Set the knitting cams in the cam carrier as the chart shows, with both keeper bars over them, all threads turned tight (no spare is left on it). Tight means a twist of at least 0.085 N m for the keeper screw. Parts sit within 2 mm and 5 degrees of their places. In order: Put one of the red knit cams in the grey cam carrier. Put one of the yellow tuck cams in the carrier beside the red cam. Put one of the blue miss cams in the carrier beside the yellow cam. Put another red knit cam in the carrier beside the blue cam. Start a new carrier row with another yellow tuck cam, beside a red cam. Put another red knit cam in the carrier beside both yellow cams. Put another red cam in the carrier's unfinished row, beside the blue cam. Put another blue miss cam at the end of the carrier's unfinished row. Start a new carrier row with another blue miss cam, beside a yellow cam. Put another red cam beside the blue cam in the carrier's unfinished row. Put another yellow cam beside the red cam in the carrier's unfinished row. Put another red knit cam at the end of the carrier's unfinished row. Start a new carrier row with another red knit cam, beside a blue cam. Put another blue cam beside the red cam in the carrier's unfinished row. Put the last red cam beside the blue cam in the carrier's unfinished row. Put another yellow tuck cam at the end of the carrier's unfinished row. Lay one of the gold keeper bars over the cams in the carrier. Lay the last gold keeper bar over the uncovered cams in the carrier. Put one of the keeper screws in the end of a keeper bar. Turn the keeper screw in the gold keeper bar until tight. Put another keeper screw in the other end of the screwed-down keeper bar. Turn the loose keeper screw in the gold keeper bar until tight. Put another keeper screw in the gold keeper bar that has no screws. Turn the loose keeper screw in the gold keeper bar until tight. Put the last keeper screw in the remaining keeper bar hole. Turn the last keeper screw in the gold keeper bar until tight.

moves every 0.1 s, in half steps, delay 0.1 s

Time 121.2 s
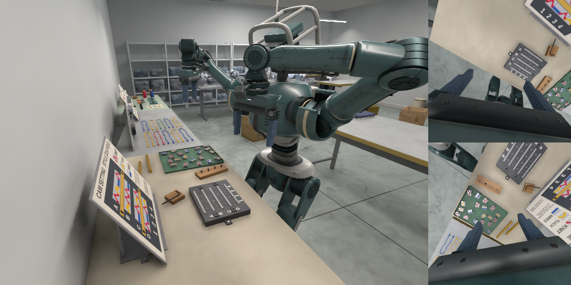C522 R475547484500600500459500409072e484503557 L531557388499600500434500575110e601505360

R503610522500590500500e482556528 L565614456501486498500e566608465
R506610521500590500500e484554522 L565594456501486498500e574600480
R504610520500590500500e485558520 L566560454500484500500e579588497
R504608520500590500500e483564520 L565528456498484499500e577578509
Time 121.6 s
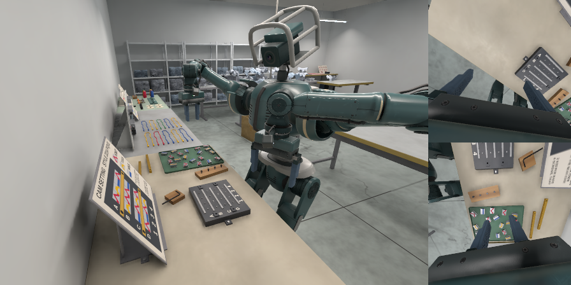C522 R476571488500600500411500455038e480515563 L545582378499600500426499567110e616527352

R504610520498590499500e485570518 L563508458498486499500
R504610520498590499500e490568518 L555502461499488497500
R504610520500590500500e492564516 L536498474499492497500
R504608520500590500500e496558513 L520498485
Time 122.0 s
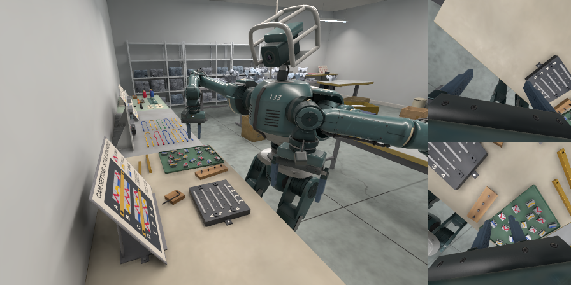C522 R477599493500600500404500529038e476533568 L560586368499600500419500558110e634544356

R504602520500590500500e499558510 L506498494500498500500
R504592520500590500500e501544511 L501498498
R502576520500590500500e503536509
R502556520500590500500e508530513 Le500498500
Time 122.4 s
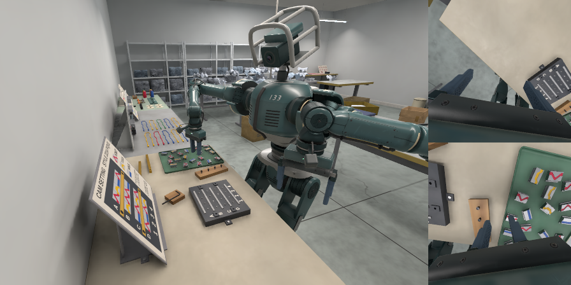C522 R478618497500600500437500577038e476542569 L561586367499600500418499557110e635546357

R504536520500590500500e511522516
R503518522500590500500
R504508520500590500500
R504502520500590500500
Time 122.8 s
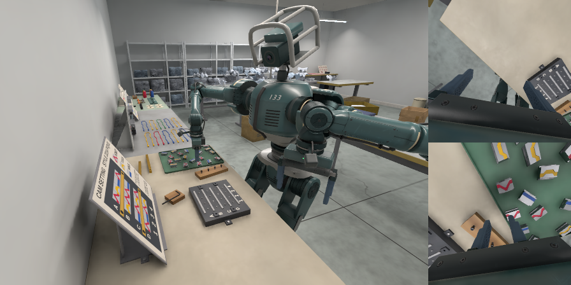C522 R478627502500600500499500600038e478547573 L561586367499600500418499557110e635546357

R504500520500590500500
R503500522501590498500
R504500520501588498500
R504502518500584500500
